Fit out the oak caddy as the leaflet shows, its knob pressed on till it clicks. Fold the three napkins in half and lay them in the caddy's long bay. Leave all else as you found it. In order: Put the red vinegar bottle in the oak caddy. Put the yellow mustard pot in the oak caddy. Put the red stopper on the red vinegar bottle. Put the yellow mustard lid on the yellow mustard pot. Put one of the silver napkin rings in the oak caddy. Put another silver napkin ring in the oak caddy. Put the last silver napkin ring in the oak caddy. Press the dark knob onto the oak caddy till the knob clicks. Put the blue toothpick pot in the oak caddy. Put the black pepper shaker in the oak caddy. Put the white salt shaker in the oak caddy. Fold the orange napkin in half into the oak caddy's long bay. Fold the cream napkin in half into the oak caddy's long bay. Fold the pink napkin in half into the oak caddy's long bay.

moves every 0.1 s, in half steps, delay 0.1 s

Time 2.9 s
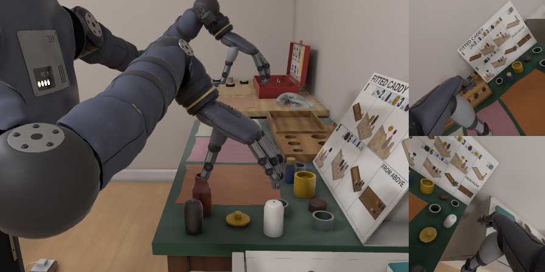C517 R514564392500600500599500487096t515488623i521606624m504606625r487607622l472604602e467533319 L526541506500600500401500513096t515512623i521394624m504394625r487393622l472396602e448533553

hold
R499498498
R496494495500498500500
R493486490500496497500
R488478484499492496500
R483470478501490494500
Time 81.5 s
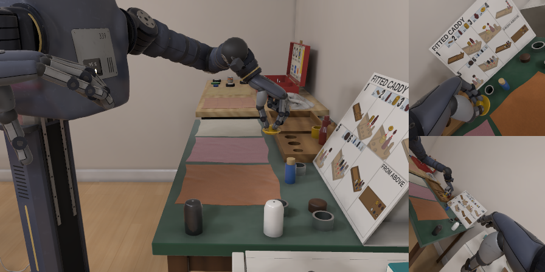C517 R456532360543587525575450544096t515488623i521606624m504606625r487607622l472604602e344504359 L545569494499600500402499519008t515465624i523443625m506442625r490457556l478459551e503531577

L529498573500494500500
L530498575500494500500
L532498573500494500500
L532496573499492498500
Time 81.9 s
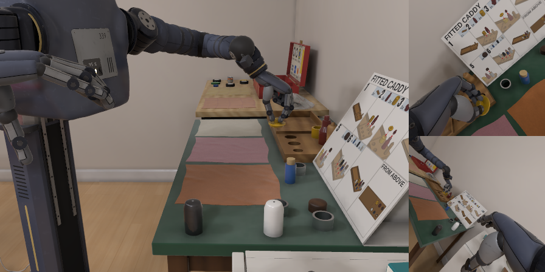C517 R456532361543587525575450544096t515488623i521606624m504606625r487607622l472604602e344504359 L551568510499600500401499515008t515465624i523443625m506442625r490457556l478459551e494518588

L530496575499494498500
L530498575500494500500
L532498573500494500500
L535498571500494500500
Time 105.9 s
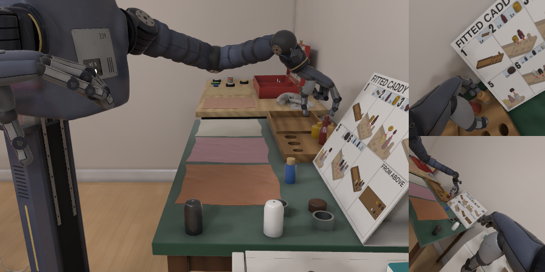C517 R456532361543587525575450544096t515488623i521606624m504606625r487607622l472604602e344504359 L579565509501600500400501505058t515490624i524418626m506417625r490460566l478461560e506531574

L438500456500504503500
L450502443500508500500
L460506433500508500500
L466506428501508502500e528524454
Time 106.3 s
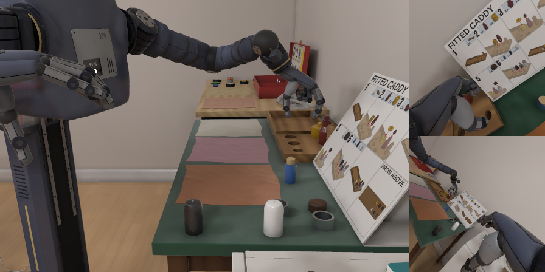C517 R456532361543587525575450544096t515488623i521606624m504606625r487607622l472604602e344504359 L566564500500600500400500508058t515490624i524418626m506417625r490460566l478461560e506533573

L471508427501508502500
L472508426500510500500
L470508425498510501500
L471508427498508501500
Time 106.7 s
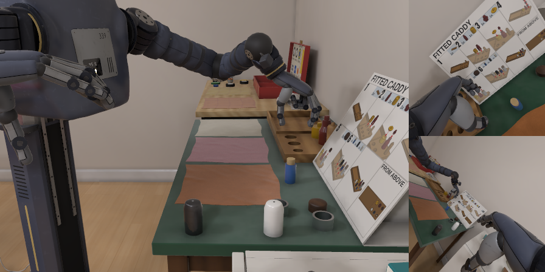C517 R456532360543587525575450544096t515488623i521606624m504606625r487607622l472604602e344504359 L559566484500600500401500514058t515490624i524418626m506417625r490460566l478461560e511539563

L471508427500508500500
L471508427500508500500
L471508427500508500500
L471508427500508500500
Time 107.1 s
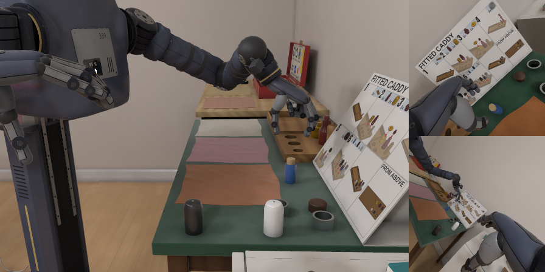C517 R456532360543587525575450544096t515488623i521606624m504606625r487607622l472604602e344504359 L553568468500600500402500520058t515490624i524418626m506417625r490460566l478461560e516545550

L471508427500510500500
L470508425500510500500e511510437
L471508427500508500500e511506437
L472510429500508500500
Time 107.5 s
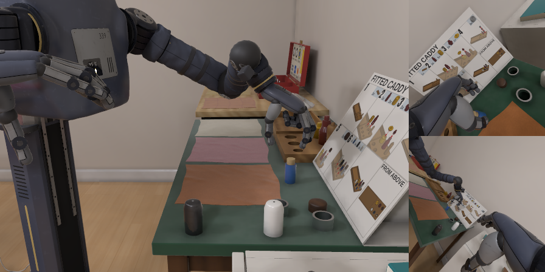C517 R456532360543587525575450544096t515488623i521606624m504606625r487607622l472604602e344504359 L546570453500600500404500527058t515490624i524418626m506417625r490460566l478461560e518548535

L473518430500508500500
L474532435497508500500
L478548444497506500500
L486560461
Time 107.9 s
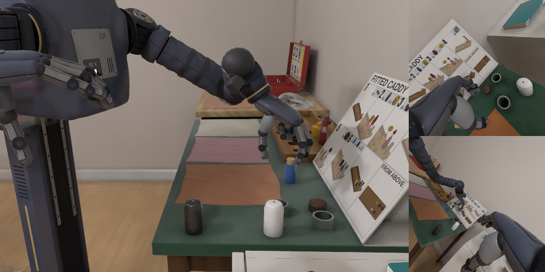C517 R456532360543587525575450544096t515488623i521606624m504606625r487607622l472604602e344504359 L541574437500600500405500532058t515490624i524418626m506417625r490460566l478461560e519551523

L493568473
L497566482500500500500
L498558487e488516497
L498546491
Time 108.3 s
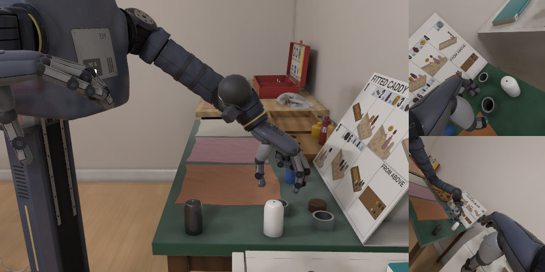C517 R456532360543587525575450544096t515488623i521606624m504606625r487607622l472604602e344504359 L539588430499600500406499533058t515490624i524418626m506417625r490460566l478461560e515556518

L498536494
L499526496
L499516498
hold
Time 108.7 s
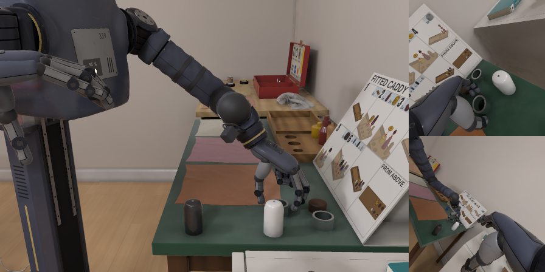C517 R456532360543587525575450544096t515488623i521606624m504606625r487607622l472604602e344504359 L538596429500600500406500533058t515490624i524418626m506417625r490460566l478461560e513559518

L500500500
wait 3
Lt500495500i499505500m501505500
hold
Lt500495500i500505500m500505500
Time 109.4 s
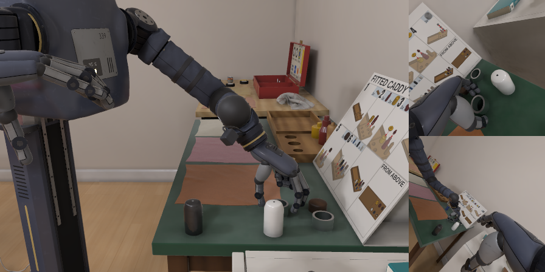C517 R456532360543587525575450544096t515488623i521606624m504606625r487607622l472604602e344504359 L538597429500600500406500533053t515488624i524420626m506419626r490460566l478461560e513559518

Lt500496500i500506500m500505500
Lt500496500m500505500
Lt500496500i500506500m500505500
Lt500496500i500506500m500505500
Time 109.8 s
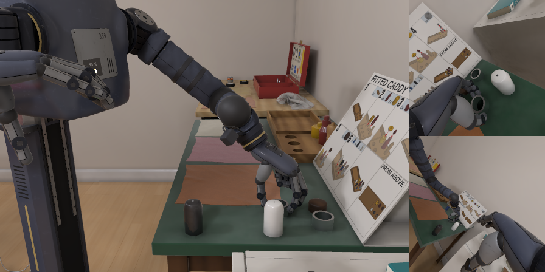C517 R456532360543587525575450544096t515488623i521606624m504606625r487607622l472604602e344504359 L538597429500600500406500533042t515482624i524427626m506425626r490460566l478461560e513559518

Lt500496500i500506500m500505500
Lt500501500i500501500m500506500
Lt500496499i500502499m500502499
Lt501489498i499505498m500503498r500500498l501499498
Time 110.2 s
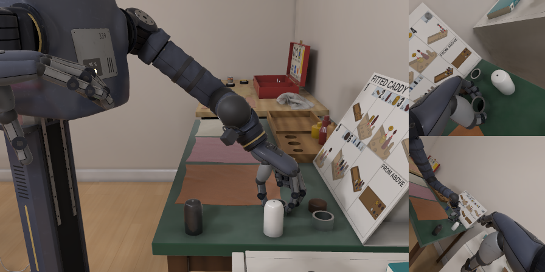C517 R456532360543587525575450544096t515488623i521606624m504606625r487607622l472604602e344504359 L538597429500600500406500533037t515482625i524431626m506430626r490460566l478461560e513559518

Lt501483497i499507498m500504498r500500497
Lm500506498l501499497
Li499508498r500500497
Lm499507498r500500497l500500498
Ll500500498
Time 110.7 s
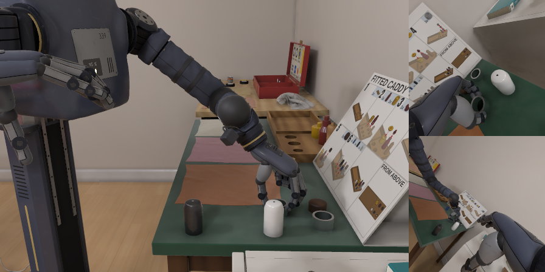C517 R456532360543587525575450544096t515488623i521606624m504606625r487607622l472604602e344504359 L538597429500600500406500533035t515480624i524431625m507429625r490460563l479460557e513559518

Lr500500497l500500498
L500498500
L500492500r500499497l500499498
L500482500
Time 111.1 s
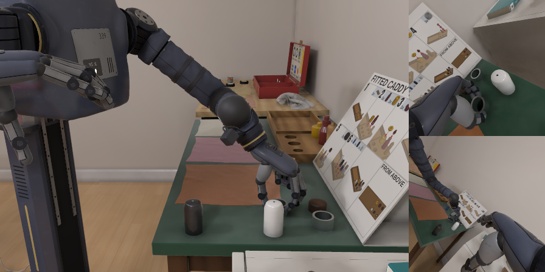C517 R456532360543587525575450544096t515488623i521606624m504606625r487607622l472604602e344504359 L538597429500600500406500533035t515480624i524432625m506429625r491460559l479460554e513559518

L500474500
L499462498r499499498l500499498
L499450498
L500440503
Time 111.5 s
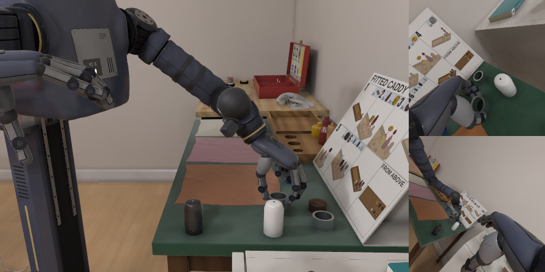C517 R456532360543587525575450544096t515488623i521606624m504606625r487607622l472604602e344504359 L538591429500600500406500533035t515480624i524432625m506429625r490459557l479459553e514557517

L502432509r500498499e520472497
L508434524501498502500e523470511
L515446544501496502500
L521464562500494500500
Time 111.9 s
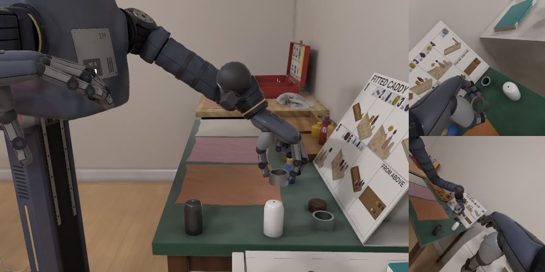C517 R456532360543587525575450544096t515488623i521606624m504606625r487607622l472604602e344504359 L539577431500600500406500533035t515480624i524432625m506429625r490457556l478458551e518552517

L525478571500492500500
L525486574500492500500
L525490574500492500500
L526490573500492500500
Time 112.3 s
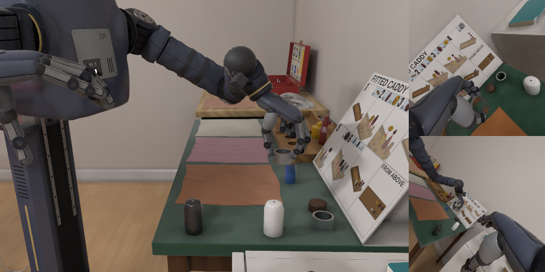C517 R456532361543587525575450544096t515488623i521606624m504606625r487607622l472604602e344504359 L544572445500600500404500528035t515480624i524432625m506429625r490457555l478458551e519550529

L528490574501492502500e496480568
L526488575501492502500
L526488575500492500500
L525490574502492499500
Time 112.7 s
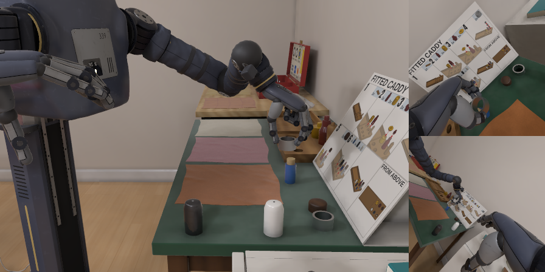C517 R456532360543587525575450544096t515488623i521606624m504606625r487607622l472604602e344504359 L549569461499600500402499522035t515480624i524432625m506429625r490457555l478458551e517547543

L525490574502492499500
L525490574500494500500
L526488575500494500500
L526488575500492500500
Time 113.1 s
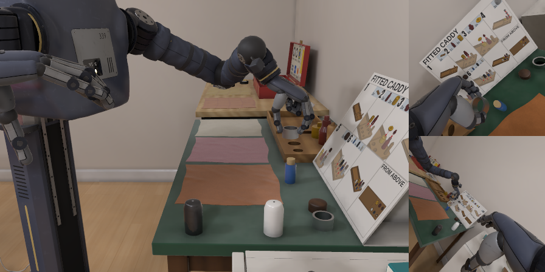C517 R456532360543587525575450544096t515488623i521606624m504606625r487607622l472604602e344504359 L555567477500600500401500517035t515480624i524432625m506429625r490457555l478458551e513542557

L526488573500492500500
L526490573500492500500t500485497i499507499m501506498e476460555
L526490575500492500500
L531490572500492500500
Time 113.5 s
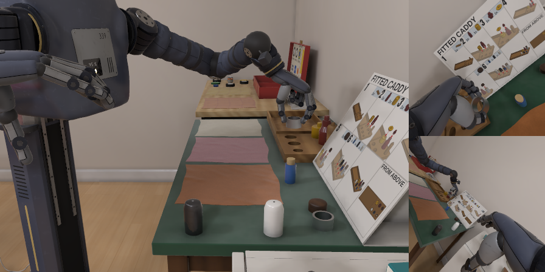C517 R456532360543587525575450544096t515488623i521606624m504606625r487607622l472604602e344504359 L560565493500600500401500511035t515480624i524432625m506429625r490457555l478458551e508535570

L539490566500492500500
L550492555500492500500
L563498541
L572502524
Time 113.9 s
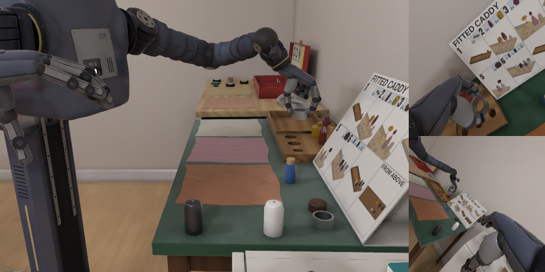C517 R456532361543587525575450544096t515488623i521606624m504606625r487607622l472604602e344504359 L568563507500600500400500505035t514480624i524431626m507429625r490457555l478458551e503529578

L576504508
L572504499
L565504497
L552506496
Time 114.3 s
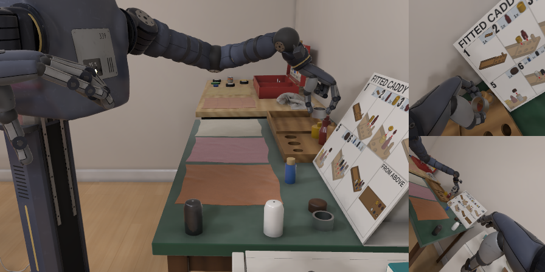C517 R456532361543587525575450544096t515488623i521606624m504606625r487607622l472604602e344504359 L584564510499600500400499505035t514480624i524431626m507429625r490457555l478458551e508532572

L535512497
L519516499
L507514500
L500510500
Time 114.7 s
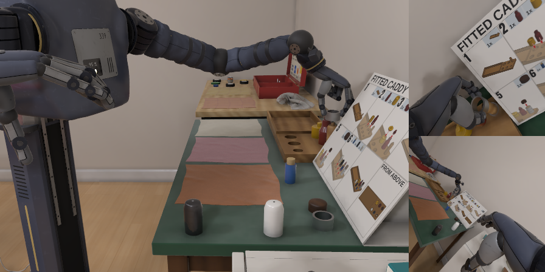C517 R456532360543587525575450544096t515488623i521606624m504606625r487607622l472604602e344504359 L592566510499600500400499505035t514480624i524431626m507429625r490457555l478458551e511534567

Lt502485497i499508498m499507498
hold
hold
hold
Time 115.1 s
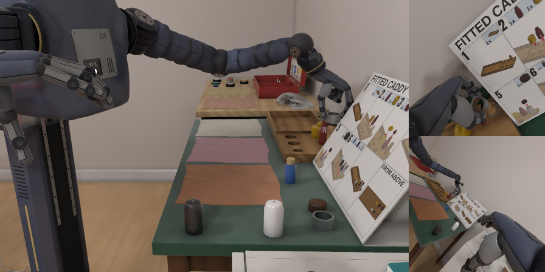C517 R456532360543587525575450544096t515488623i521606624m504606625r487607622l472604602e344504359 L592567510500600500400500505035t514480624i523432625m506429625r490457555l478458551e511534567

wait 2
L500500500
L502502499
L502506499
L502508499
L500510500
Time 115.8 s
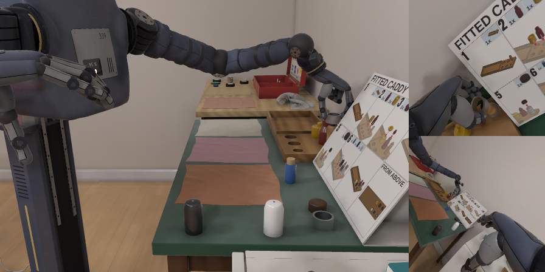C517 R456532360543587525575450544096t515488623i521606624m504606625r487607622l472604602e344504359 L593568510500600500400500505034t515480624i523432625m506429625r490457555l478458551e511535566

L499510498
L500510500
L500510500
L500512500
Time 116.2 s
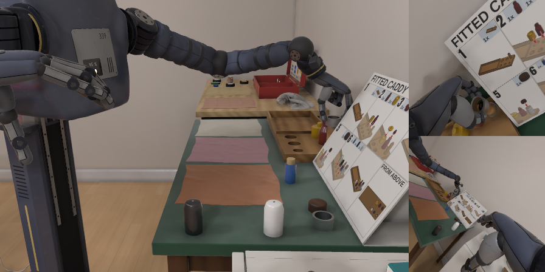C517 R456532361543587525575450544096t515488623i521606624m504606625r487607622l472604602e344504359 L593570510500600500400500505034t515480624i523432625m506429625r490457555l478458551e511535566

L500512500
L500510500
L500510500
L500510500
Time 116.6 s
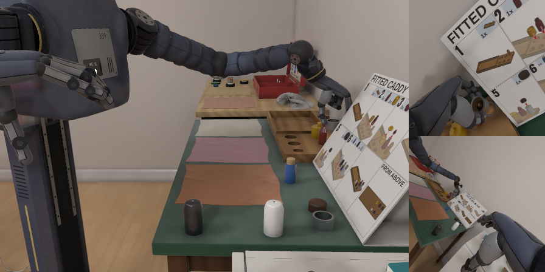C517 R456532361543587525575450544096t515488623i521606624m504606625r487607622l472604602e344504359 L593573510500600500400500505034t515480624i523432625m506429625r490457555l478458551e510536566

L500510500
L500510500
L500510500
L498510501
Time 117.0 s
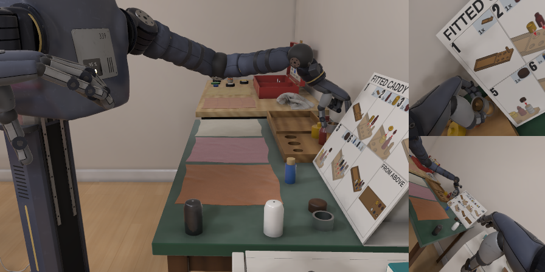C517 R456532360543587525575450544096t515488623i521606624m504606625r487607622l472604602e344504359 L593575510500600500400500505034t515480624i523432625m506429625r490457555l478458551e510537566

L498510501
L500510500
L500510500
L500510500
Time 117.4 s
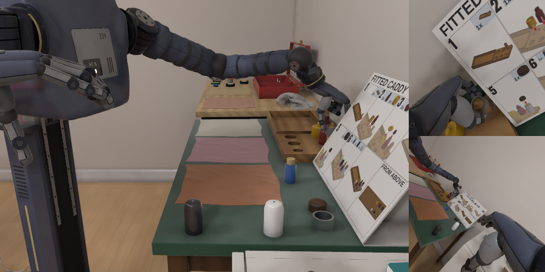C517 R456532361543587525575450544096t515488623i521606624m504606625r487607622l472604602e344504359 L593577510500600500400500505034t515480624i523432625m506429625r490457555l478458551e510538566

L500510500
L500510500
L500510500
L500496500
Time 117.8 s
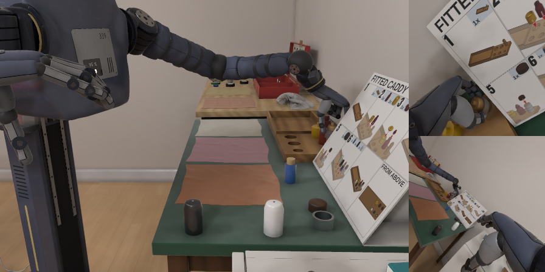C517 R456532361543587525575450544096t515488623i521606624m504606625r487607622l472604602e344504359 L593579510500600500400500505034t515480624i523432625m506429625r490457555l478458551e509539566

hold
hold
hold
hold
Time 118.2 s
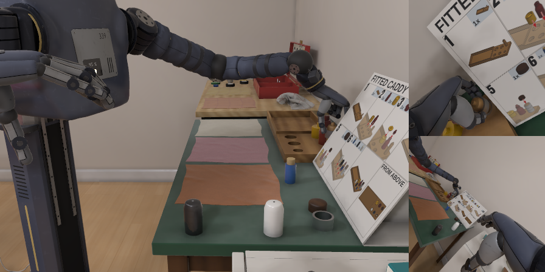C517 R456532361543587525575450544096t515488623i521606624m504606625r487607622l472604602e344504359 L593579510500600500400500505034t515480624i523432625m506429625r490457555l478458551e509539566

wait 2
L500500500
L500502500
L500506500
L500508500
L500510500
L499512498
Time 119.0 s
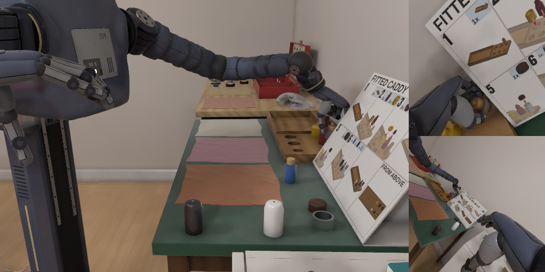C517 R456532361543587525575450544096t515488623i521606624m504606625r487607622l472604602e344504359 L593580510500600500400500505034t515480624i523432625m506429625r490457555l478458551e509539566

L499512498
L500510500
L500508500
L500506500
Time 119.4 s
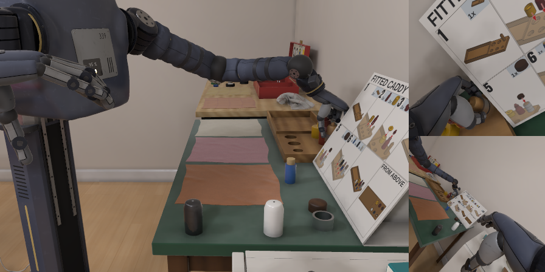C517 R456532360543587525575450544096t515488623i521606624m504606625r487607622l472604602e344504359 L593583509500600500400500505034t515480624i523432625m506429625r490457555l478458551e509540566

hold
L500502500
hold
hold
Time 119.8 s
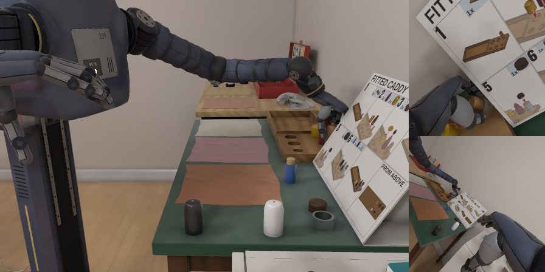C517 R456532360543587525575450544096t515488623i521606624m504606625r487607622l472604602e344504359 L593584509500600500400500505034t515480624i523432625m506429625r490457555l478458551e509540566

hold
Lt501492499i500504499m500503499
Lt500501500i500501500m500501500
Lt500502500i500498500m500498500
Lt500502500i500497500m500497500
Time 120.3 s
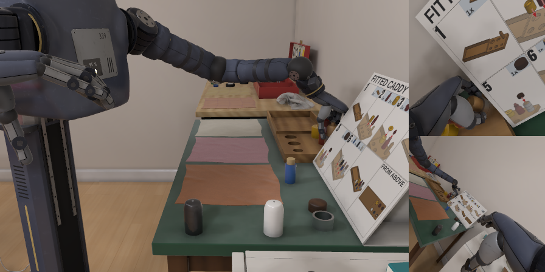C517 R456532360543587525575450544096t515488623i521606624m504606625r487607622l472604602e344504359 L593584509500600500400500505037t515481624i524431626m506429625r490457555l478458551e509540566

Lt500503500i500496500m500496500
Lt500507500i500490500m500492500r500501502l500501501
Lt500507500i500489500m500491500r500504503l500500503
Lr500501505l500501503
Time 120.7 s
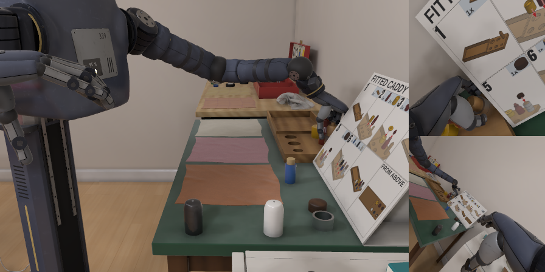C517 R456532361543587525575450544096t515488623i521606624m504606625r487607622l472604602e344504359 L593584509500600500400500505049t514486624i524423626m506422625r490457557l478459552e509540566

Lr500501504l501503504
Lr500500507l501502505
Lr500501505
Lr500500504
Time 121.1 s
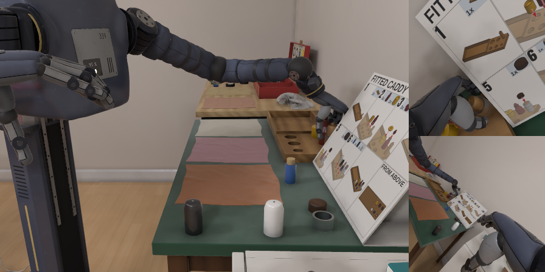C517 R456532360543587525575450544096t515488623i521606624m504606625r487607622l472604602e344504359 L593584509500600500400500505057t514490624i524418626m506417625r490460563l479461557e509540566

Ll500500502
Ll500500501
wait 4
L500496500
L500492500
L500482500
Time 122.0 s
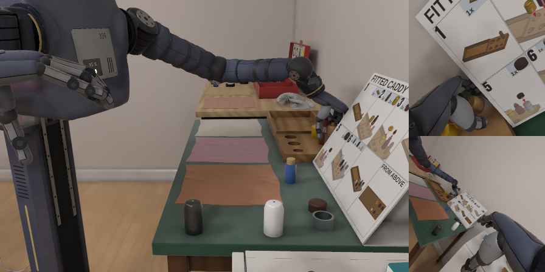C517 R456532361543587525575450544096t515488623i521606624m504606625r487607622l472604602e344504359 L593583509500600500400500505058t514490624i524418626m506417625r490459566l479461559e509540566

L500470500
L498458501
L498450501
L500448500
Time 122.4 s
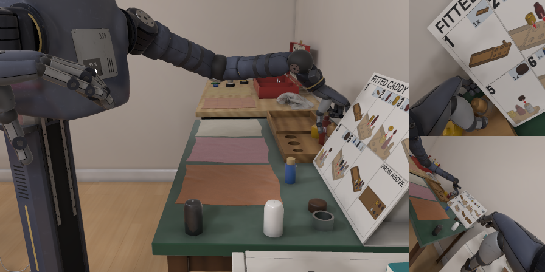C517 R456532360543587525575450544096t515488623i521606624m504606625r487607622l472604602e344504359 L593578509500600500400500505058t514490624i524418626m506417625r490459566l479461559e509538566

L500454500
L500464500
L500476500
L500488500
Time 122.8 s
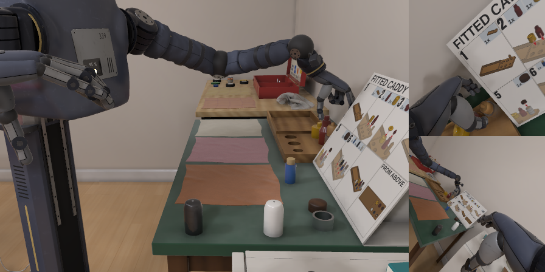C517 R456532360543587525575450544096t515488623i521606624m504606625r487607622l472604602e344504359 L593568509500600500400500505058t514490624i524418626m506417625r490459566l479461559e511535566

L500496500
hold
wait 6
L496500501
L488500501
